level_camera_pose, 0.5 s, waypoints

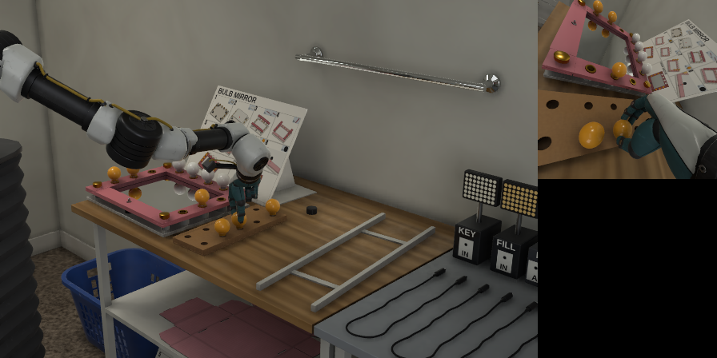R -81 722 1753, 0 100 0, -22 0 97, 27, tips 15 25 124, 24 67 125, 6 68 126, -10 43 56, -22 42 51. Base. Camera 779, 0 34 94, 100 1 0
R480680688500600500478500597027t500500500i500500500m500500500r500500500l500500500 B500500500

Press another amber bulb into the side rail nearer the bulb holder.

R479662689500600500476500597012t504538484i497482494m500479490
